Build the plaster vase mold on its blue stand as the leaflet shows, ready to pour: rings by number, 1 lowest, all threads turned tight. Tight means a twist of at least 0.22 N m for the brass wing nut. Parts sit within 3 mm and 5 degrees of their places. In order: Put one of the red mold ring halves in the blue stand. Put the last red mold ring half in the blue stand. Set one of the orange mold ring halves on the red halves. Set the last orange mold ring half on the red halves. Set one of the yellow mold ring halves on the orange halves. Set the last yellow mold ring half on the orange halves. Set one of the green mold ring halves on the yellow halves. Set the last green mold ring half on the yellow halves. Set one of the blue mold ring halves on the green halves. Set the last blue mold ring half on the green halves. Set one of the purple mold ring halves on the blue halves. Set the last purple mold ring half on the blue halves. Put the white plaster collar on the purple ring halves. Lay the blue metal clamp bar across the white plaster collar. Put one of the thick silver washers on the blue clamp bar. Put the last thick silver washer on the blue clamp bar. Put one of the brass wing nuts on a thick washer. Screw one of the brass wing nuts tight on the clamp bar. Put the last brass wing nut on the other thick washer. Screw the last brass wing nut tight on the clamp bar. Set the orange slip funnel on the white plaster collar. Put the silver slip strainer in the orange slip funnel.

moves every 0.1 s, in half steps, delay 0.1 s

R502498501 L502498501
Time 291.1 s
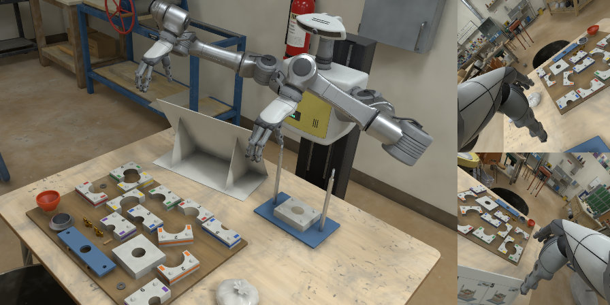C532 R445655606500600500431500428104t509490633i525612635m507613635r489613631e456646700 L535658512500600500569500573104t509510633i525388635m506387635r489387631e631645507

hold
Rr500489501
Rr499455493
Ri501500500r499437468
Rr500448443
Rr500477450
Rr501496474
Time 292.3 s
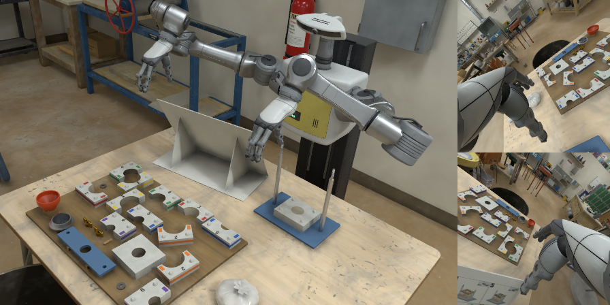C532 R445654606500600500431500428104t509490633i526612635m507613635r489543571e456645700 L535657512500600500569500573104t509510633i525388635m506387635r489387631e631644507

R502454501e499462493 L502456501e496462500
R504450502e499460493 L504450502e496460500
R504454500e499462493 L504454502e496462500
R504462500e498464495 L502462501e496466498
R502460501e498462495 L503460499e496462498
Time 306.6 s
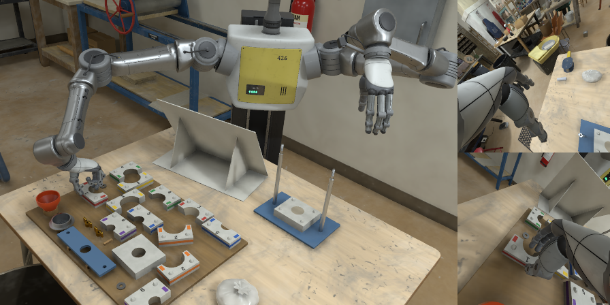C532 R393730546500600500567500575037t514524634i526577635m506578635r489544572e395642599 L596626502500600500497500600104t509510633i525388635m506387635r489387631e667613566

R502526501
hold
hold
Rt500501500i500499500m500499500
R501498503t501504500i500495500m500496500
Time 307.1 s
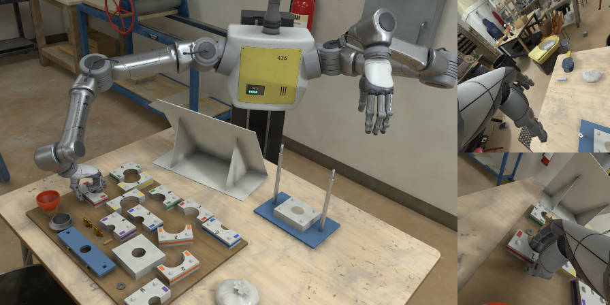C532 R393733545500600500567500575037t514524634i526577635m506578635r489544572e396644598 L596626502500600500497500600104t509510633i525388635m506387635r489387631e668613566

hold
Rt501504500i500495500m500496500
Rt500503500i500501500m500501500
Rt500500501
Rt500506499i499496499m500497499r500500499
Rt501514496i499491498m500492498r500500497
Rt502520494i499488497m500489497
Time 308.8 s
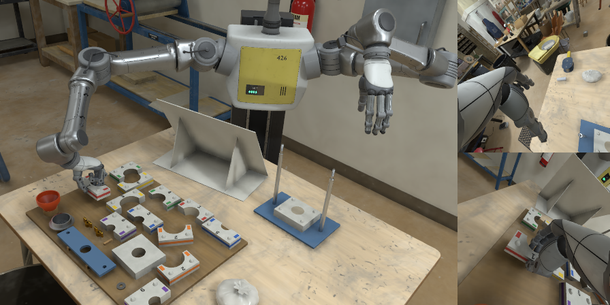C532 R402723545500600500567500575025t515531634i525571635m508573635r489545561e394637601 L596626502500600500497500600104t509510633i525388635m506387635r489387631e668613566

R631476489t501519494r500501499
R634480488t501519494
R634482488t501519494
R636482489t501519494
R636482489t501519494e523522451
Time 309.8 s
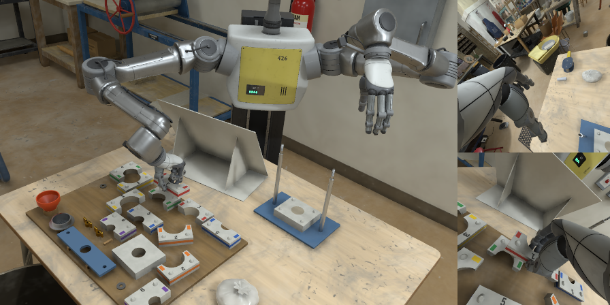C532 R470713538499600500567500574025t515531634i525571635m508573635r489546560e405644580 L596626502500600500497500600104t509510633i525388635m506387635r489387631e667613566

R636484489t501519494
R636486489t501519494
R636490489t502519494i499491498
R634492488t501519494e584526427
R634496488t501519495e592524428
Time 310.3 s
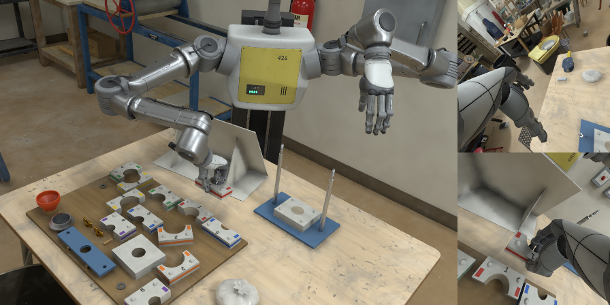C532 R505711534499600500567500574025t515531634i525571635m508573635r489546560e423651561 L596626502500600500497500600104t509510633i525388635m506387635r489387631e667613566

R634502488t501518494i499490497e598524434
R636506489499502497500t501518494e604526439
R634510488t501518494
R633514490t501519494
R631518489t501519495
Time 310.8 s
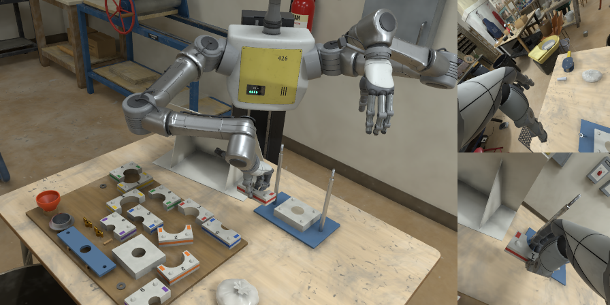C532 R539712531500600501568500574025t515531634i525571635m507572635r489546560e450657546 L596626502500600500497500600104t509510633i525388635m506387635r489387631e667613566

R627522489498502499500t502519495
R598532494t502519495e595518481
R563538497t502519494
R529526499t502519494
Rt502519494
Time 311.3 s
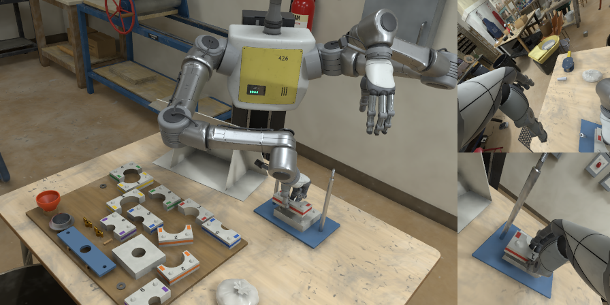C532 R565720529499600501568500573025t515531634i525571635m507572635r489546560e471662541 L597626502500600500497500600104t509510633i525388635m506387635r489387631e667613566

Rt502519494
Rt502519494
Rt502519494
Rt502518494
Rt502518494
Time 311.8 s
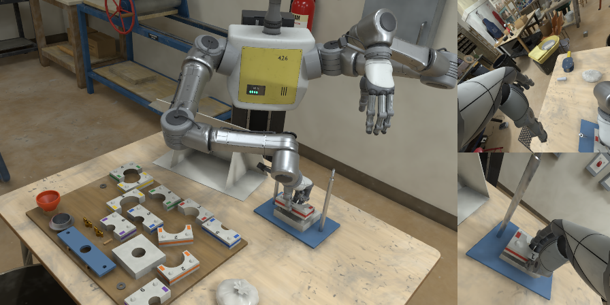C532 R565721528500600500568500573025t515531634i525571635m508572635r489546560e471662542 L597626502500600500497500600104t509510633i525388635m506387635r489387631e668613566

R496498503t502518494
Rt502518495
Rt502518495
Rt502518495
Rt502519495
R497502501503500499500t502519495i499491498
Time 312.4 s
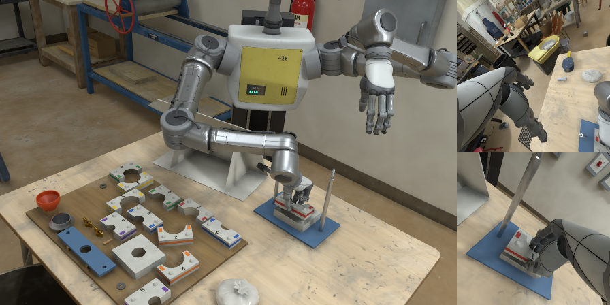C532 R565721529500600500568500573025t515530634i525570635m507572635r489546560e471662542 L597626502500600500497500600104t509510633i525388635m506387635r489387631e667613566

R496512498508502497500t502519495m498489495
R497518496508504497500t502519494
R498516499t502518494
R499514502t502519494
R498514504500500500500t502519495
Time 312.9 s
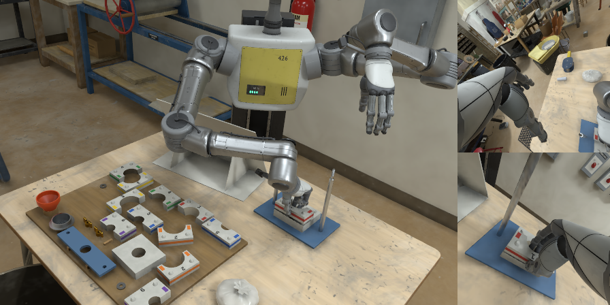C532 R565725528501600505569496572025t515530634i525571636m506572635r489546560e472665543 L596626502500600500497500600104t509510633i525388635m506387635r489387631e667613566

R498512504t502519495
Rt501519495
Rt502520494
Rt502520494m500490496
Rt501520494
R497502501t501510498i500496499m500495498
R497500501t500499500i500499500m499500500
Ri500501500m499501500
Rt500499500
Ri500501500m500501500
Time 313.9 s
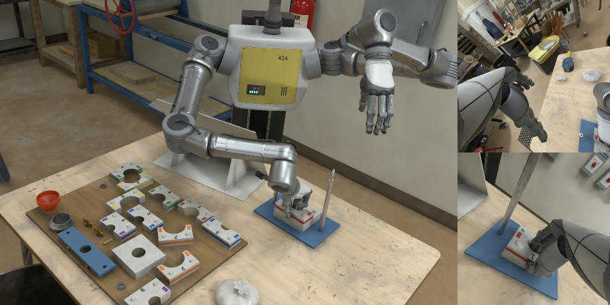C532 R565727528501600505569495572029t515528634i525572636m506573635r489546560e472666543 L597626502500600500497500600104t509510633i525388635m506387635r489387631e667613566

Rt500499500i500501500m500501500
Rt499496500i500504500m500505500
Ri500505500m500505500
Rm500503500
R498486504496500500500r500498504
R500468504490500502500m501499500r500497507
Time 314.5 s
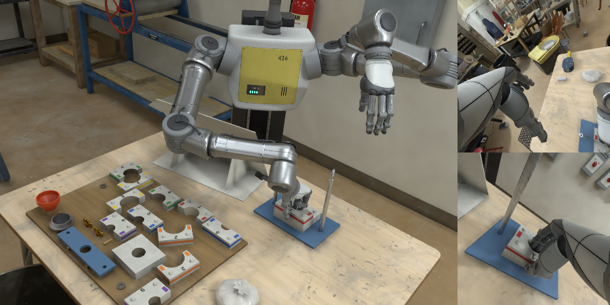C532 R565726528501600504569496572038t514524634i525578636m506578635r489546561e471666543 L596626502500600500497500600104t509510633i525388635m506387635r489387631e667613566

R498458504r500497507
R496462503r500499506
R495474502i501500500r500500504
Rr500501503
hold
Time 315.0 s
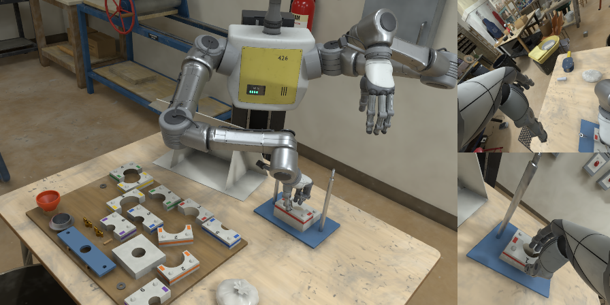C532 R564719528500600500569499572038t514524634i526578636m507577635r489543570e470662542 L596626502500600500497500600104t509510633i525388635m506387635r489387631e667613566

R499498502r500500501
hold
R499498502497500501500t499496501i500506500m500502501
Rt497479501i500524497m500516500r499501508
R497498501500500500500t494460496i500542491m500539494r498518537
Rt493449485i499553479m500552484r497562549
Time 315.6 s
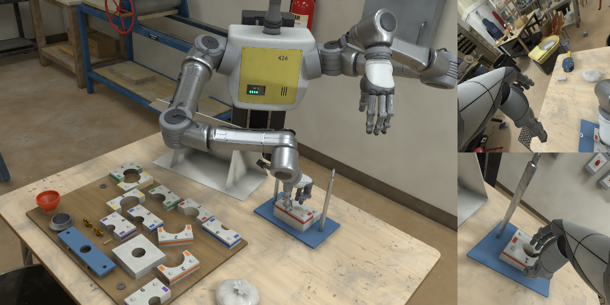C532 R564719528500600500569500572080t511503635i526602633m507596635r488545585e470661542 L596626502500600500497500600104t509510633i525388635m506387635r489387631e667613566

Rt495459481i498537482m499544481r499588529
Ri499519487m499524485r502580498
R498498504i500508494m500511491
Ri500504496m500505495
Rt500497496r500504497
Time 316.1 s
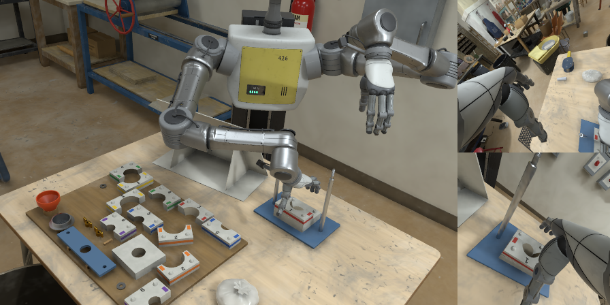C532 R564718528500600500569500572104t506462617i525642613m507641613r489642609e470661542 L596626502500600500497500600104t509510633i525388635m506387635r489387631e667613566

hold
Ri500499501m500499501r500498501
R479488503t500503502i500496505m500496505r500494505
R451476505t501507504i500492508m500492508r500491508
R430476507t501508508i500490509m500490509r500490510e438482508
R421486507500498500500t501511509i500489509m500489509r500490509e436488514
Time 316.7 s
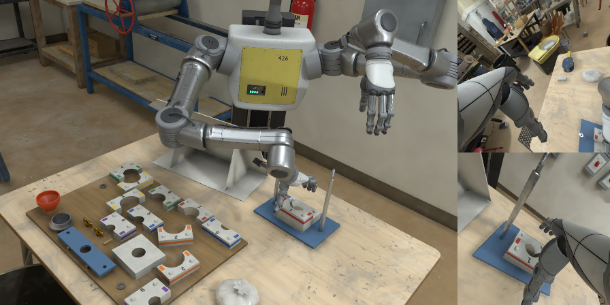C532 R558716529500600500569500572104t506466618i525636618m506637619r489636615e462659543 L597626502500600500497500600104t509510633i525388635m506387635r489387631e667613566

R420496506t501512507i500489508m500489508r500489509e436492518
R420500506t501512505i500489508m500489508r500489508e436498523
R420502506t501508503i500489507m500489507r500489507e438496524
R420502506i500489507m500489507r500489506e441494525
R420502506500498500500t500502500i500489506m500489505r500489504e443490526
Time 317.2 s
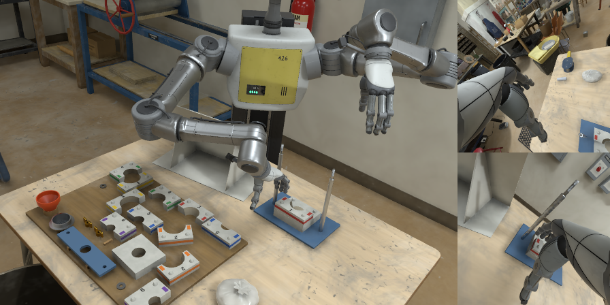C532 R537715530500600499569500573104t508482630i525619631m506619632r489619628e444657549 L596626502500600500497500600104t509510633i525388635m506387635r489387631e668613566

R419502508t500503501i500489503m500489502r500489502
R420502506502498501500t501506504i500489502m500489501r500489500
R421502507t501509504i500490500m500490500r500489500
R421502507t501510503i500491500m500490500r500490500
R421504507499498502500t502511502i500490500m500490500r500490500
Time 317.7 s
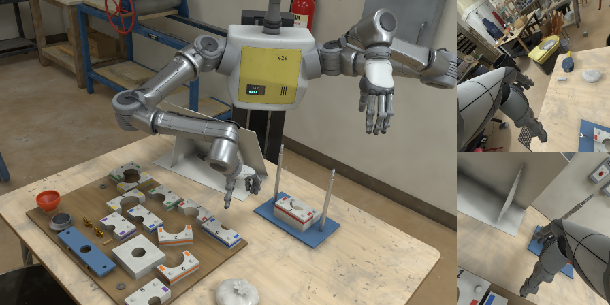C532 R516716531501600500568500573095t509490633i524601636m506602635r489601631e428655558 L596626502500600500497500600104t509510633i525388635m506387635r489387631e668613566

R421504507t502510500i500490499m500489500r500490500
R421504507t502510500i500490500m500489500r500489500
R421508507t502510500i500490500m500489500r500489500
R424514506502498501500t502510500i500489500m500489500r500489500e465488532
R440528505t502510500i500489500m500490500r500495500
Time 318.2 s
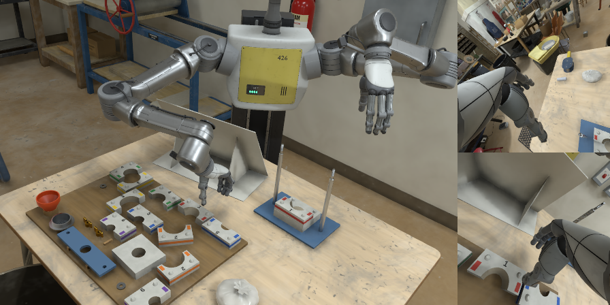C532 R495718533500600499567500574062t511507634i524585636m506584635r489584631e416652568 L596626502500600500497500600104t509510633i525388635m506387635r489387631e668613566

R461542503t502511500i500495500m500495500r500495500
R480534504t502511500i500496500m500497500r500496500
R494514504t502511500
Rt500503500i500496500m500497500
Ri501500500m500499500
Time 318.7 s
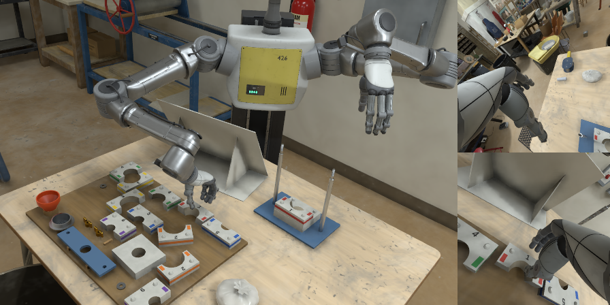C532 R488725533500600500567500575036t514523634i524576635m506576635r489576631e414654571 L596626502500600500497500600104t509510633i525388635m506387635r489387631e667613566

Rt500501500i500501500
Rt500505500i500499500m500499500
Rt501512498i499494499m500497499
Rt500501500i500501500m500501500
R502498501i500503500
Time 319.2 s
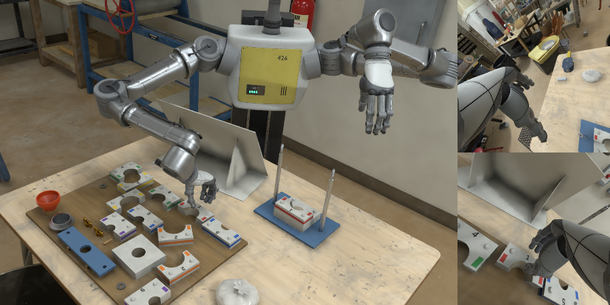C532 R488725533500600500567500575026t515530633i524572635m506573635r489576631e414654571 L596626502500600500497500600104t509510633i525388635m506387635r489387631e667613566

Rt499496501
R502498501
hold
hold
R501516503
R499536502
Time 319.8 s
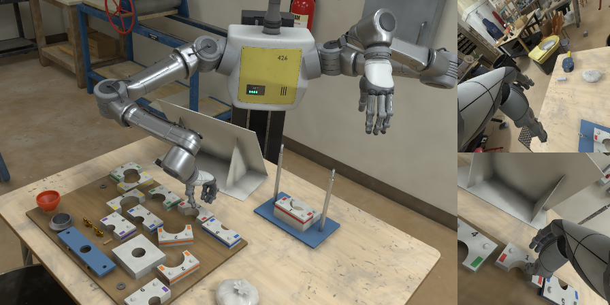C532 R488725533500600500567500575034t515526634i524576635m506576635r489576631e415655571 L596626502500600500497500600104t509510633i525388635m506387635r489387631e667613566

R499542502
R501534503
R501518503
hold
hold
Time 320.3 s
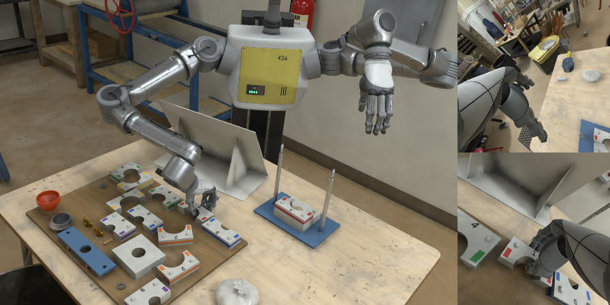C532 R488733533500600500567500575034t515526634i524576635m506576635r489576631e416659571 L596626502500600500497500600104t509510633i525388635m506387635r489387631e667613566

Rt500502500i500499500m500499500r500499500
Rt501505500i500496500m500495500r500495500
Rt501505500
Rt501505500i500496500m500495500r499495500
Rt500499500i500496500m500495500r499495500
Ri500496500m500498500r500495500
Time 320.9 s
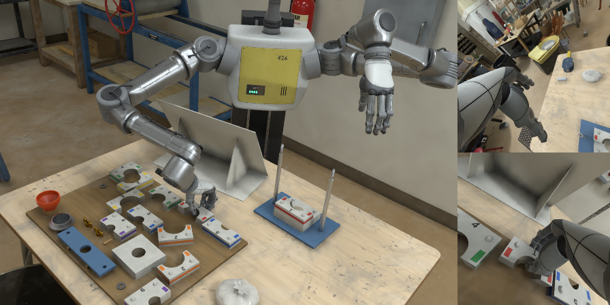C532 R488733533500600500567500575025t515530634i524571635m506571635r489570631e416659571 L596626502500600500497500600104t509510633i525388635m506387635r489387631e667613566

Ri500495500m500501500r500501500
Ri500495500r500502500
Rt501506499i500499499m500498499r500499500
Rt501514497i499495498m500495499r500498499
Rt502522494i499491497m500493498r500497499
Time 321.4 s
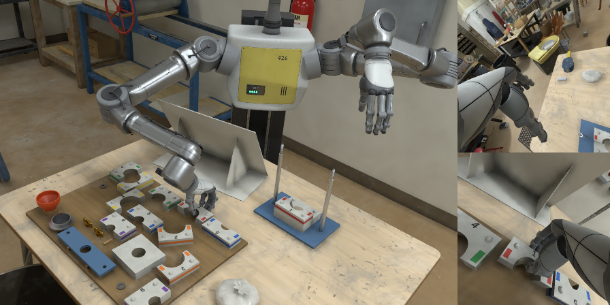C532 R488733533500600500567500575024t515529634i525568635m506569635r489569632e416659571 L596626502500600500497500600104t509510633i525388635m506387635r489387631e667613566

Rt502522493i499489496m500494498r500497499
Rt502521493i499488496m500493497
Rt502521494
Rt501520494m500493498
Rt501521494
Rt501521494
R501494503t501521494
R504468502t501521493
R512438499t501521493
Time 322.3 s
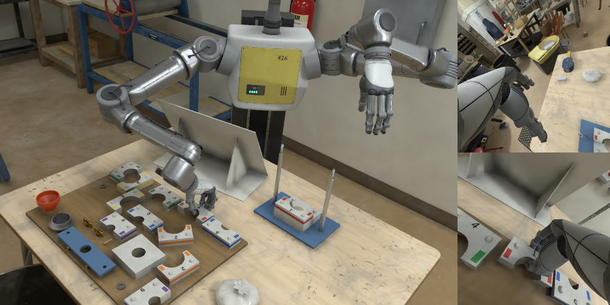C532 R488733533500600500567500575021t515531634i525567635m507568635r488568631e415658571 L596626502500600500497500600104t509510633i525388635m506387635r489387631e667613566

R542424491t501521494r500497499e516468472
R576426485t501521494e538474452
R599436478500502500500t501521494
R606446477t501521493
R608452478t501521493
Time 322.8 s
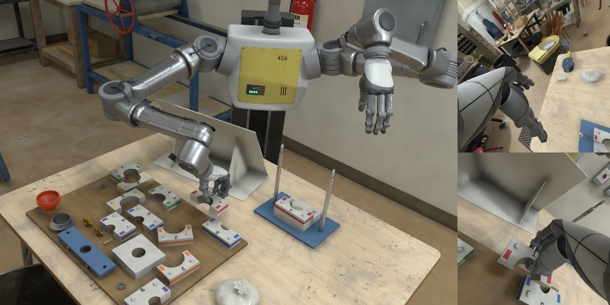C532 R505715529500600500567500574020t515531634i525567635m507568635r488568631e425652560 L596626502500600500497500600104t509510633i525388635m506387635r489387631e667613566

R608454478t501521493
R610460477498502499500t501521493
R612468478t501521493e591496448
R615484477t501521493e598496452
R614500479500502500500t501521493m499493497e604504459
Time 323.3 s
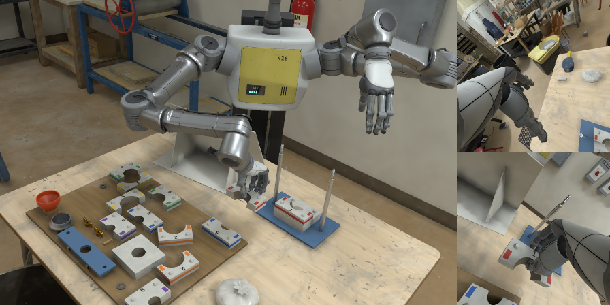C532 R534706523500600500568500573020t515531634i525567635m507568635r488568631e448651545 L596626502500600500497500600104t509510633i525388635m506387635r489387631e667613566

R613516496t501521494e599516469
R609522518t501521493e586524481
R599522547496502498500t501521494e570524489
R593514569t501521494e556518494
R583512582t501521494e551516495
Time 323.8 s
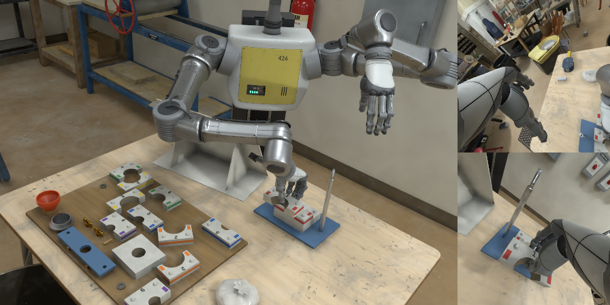C532 R563710526499600500569501572020t515531634i525567635m506568635r488568631e470655540 L597626502500600500497500600104t509510633i525388635m506387635r489387631e667613566

R576514583499500497500t501521493
R555524566t501521493i499490497
R534532545t501521493
R514524522t501521493
Rt501521494
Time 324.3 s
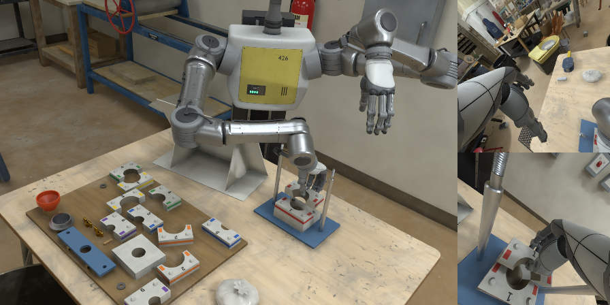C532 R578716542499600500569501572020t515531634i525567635m506568635r488568631e479661540 L597626502500600500497500600104t509510633i525388635m506387635r489387631e667613566

Rt501521493
Rt501521493
Rt501521493
Rt500521493
R495498502t500521493
Rt500521493
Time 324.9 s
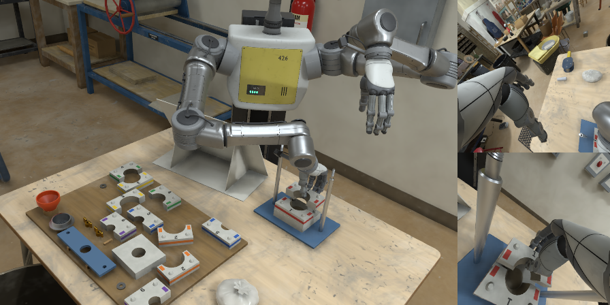C532 R578717542500600500569500572020t515531634i525567635m506568635r488568631e478661540 L597626502500600500497500600104t509510633i525388635m506387635r489387631e667613566

Rt500521493
Rt500521493
Rt500521493
Rt500521493
R500502504497502501500t500521493
R503508508494502504500t500521493
R502514510493502506500t500521493
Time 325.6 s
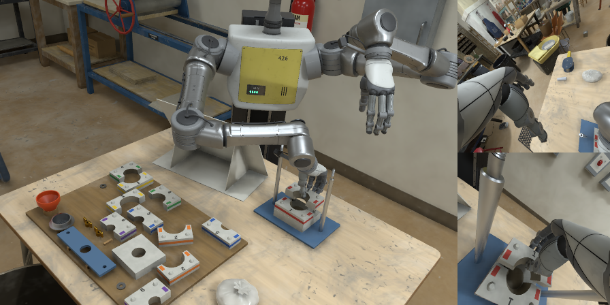C532 R578718543499600498570502572020t515531634i525567635m506568635r488568631e479661540 L596626502500600500497500600104t509510633i525388635m506387635r489387631e667613566

R501522507t500521493
R500524504t500521493
R497522501t500521493
R496514500t500521493
R495508497t500521493m500493497
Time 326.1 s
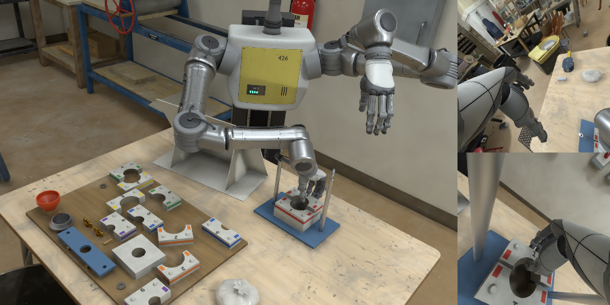C532 R578724543497600497570504571020t515531634i525567635m506568635r488568631e480664541 L596626502500600500497500600104t509510633i525388635m506387635r489387631e667613566

R495508497t500521493
R496512500t500521493
R496512503t500521493
Rt500521493
Rt500521494i498490497
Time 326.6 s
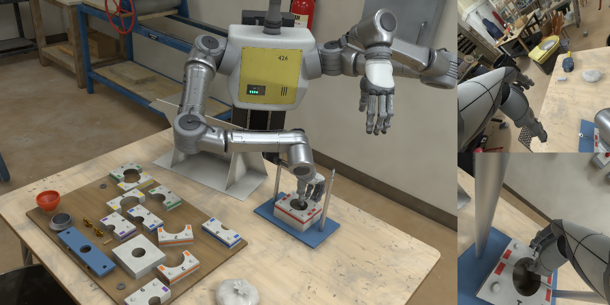C532 R578726543497600496570505571020t515531634i525567635m506567635r488568631e479665542 L596626502500600500497500600104t509510633i525388635m506387635r489387631e667613566

Rt500521494
Rt499521494
Rt500511498i500495499m500497499r500499500
Rt500500499i501500500m500499500r500500501
R497500501t500499500i500501500m500501500r500501500
hold
Ri500501500m500501500r500501499
Rt500499500i500501500m500501500r500502500
R499498502t499496500i500505500m500506500r500505500
R499498502t499494500i500508500m500508500r500506500
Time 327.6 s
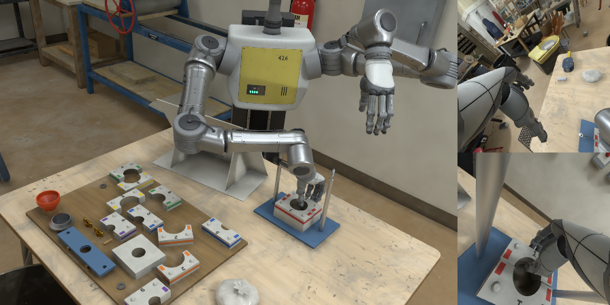C532 R578726543497600496570505571027t515527634i525570635m506571635r488571631e479665542 L596626502500600500497500600104t509510633i525388635m506387635r489387631e667613566

Rt500497500i500506500m500506500r500505500
R496482500501500498500m500502500
R491450500504500495500t500501500
R469434492507502494500t500498500i500503500m500502500r500504500e463468494
R428446475504508495500t499495500i500506500m500506500r500507500
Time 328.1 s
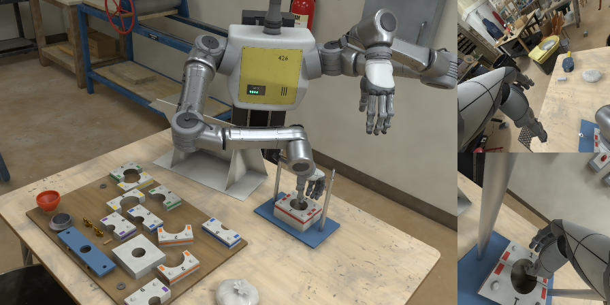C532 R575718542499600499570501571037t514524634i525577635m506577635r488577631e475662541 L597626502500600500497500600104t509510633i525388635m506387635r489387631e667613566

R393468460503514499500t499491500i500509500m500509500r500510500
R377488457502516501500t498490500i500510500m500511500r500510500
R375500456502518501500t498489500i500511500m500511500r500511500
R376504454500520500500t498489499i500511500m500511500r500511500e397488535
R377504455500522500500t498489499i500511500m500511500r500511500e404484539
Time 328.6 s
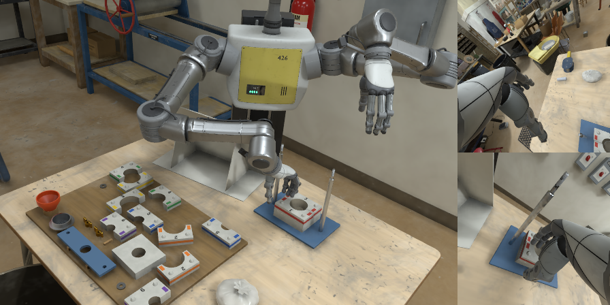C532 R545715530501600500580500560068t512509634i525593635m506593635r488594631e447658547 L596626502500600500497500600104t509510633i525388635m506387635r489387631e668613566

R379502456501524503500t498489500i500511500m500511500r500510500
R377502457501524503500t498489500i500511500m500510500r500510500
R377504457500524500500t498490500i500508500m500510500r500509500
R377504455500522500500t499490498i500509498m500511499r500510499
R379504456501522503500t499491497i500510497m500510498r500511497e445480540
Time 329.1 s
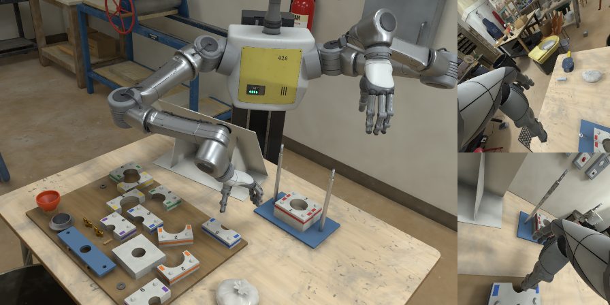C532 R513716519501600500591499541102t509492633i525609635m506610635r488610631e425654560 L596626502500600500497500600104t509510633i525388635m506387635r489387631e668613566

R379504456501522503500m500507498e451476539
R380502454499520502500
R381506457499518502500
R381510457499516502500
R398522463499512502500
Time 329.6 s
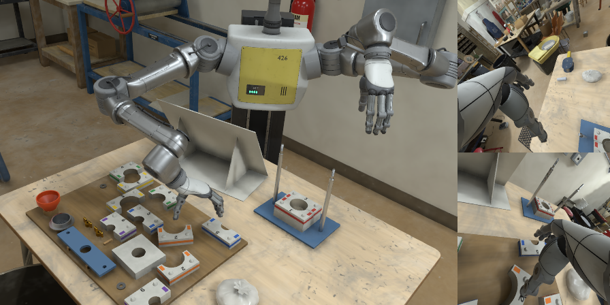C532 R481718507501600500597499525104t508486631i525617633m507617633r488618628e414650570 L596626502500600500497500600104t509510633i525388635m506387635r489387631e668613566

R432540474499508502500
R466542488
R488522497
R499504502
hold
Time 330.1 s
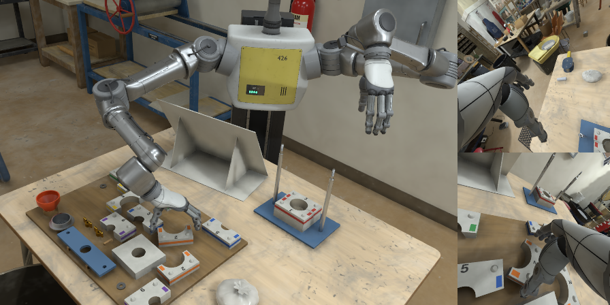C532 R471725503500600500598500521104t508486631i525617633m507617633r488618628e414654572 L596626502500600500497500600104t509510633i525388635m506387635r489387631e667613566

R503498504500500500500
hold
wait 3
R504496502
hold
R504498502
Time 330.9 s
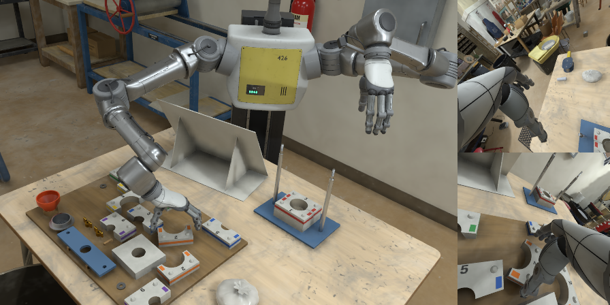C532 R472725503500600500598500521104t508486631i525617633m507617633r488618628e414654571 L596626502500600500497500600104t509510633i525388635m506387635r489387631e667613566

hold
hold
R499516502e508506493
R499536502e513518491
R499542502e513520491
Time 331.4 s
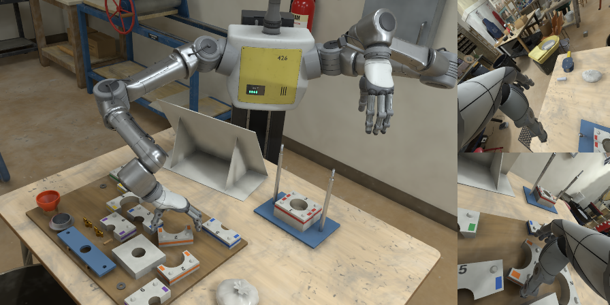C532 R472729503500600500598500521104t508486631i525617633m507617633r488618628e415655571 L596626502500600500497500600104t509510633i525388635m506387635r489387631e667613566

R499536502e512520493
R502518501
R501504503
hold
Rt500502501i500497502m500498501r500499501
